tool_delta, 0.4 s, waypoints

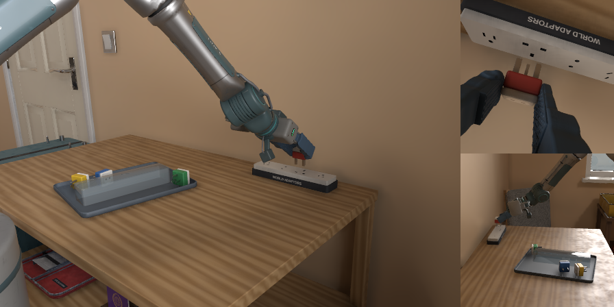R 155 280 981, 53 58 62, -76 0 64, 37. Base. Camera 1152, -1 28 96, 100 2 0

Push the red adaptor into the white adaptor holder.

R505500509501501501491 B500500500
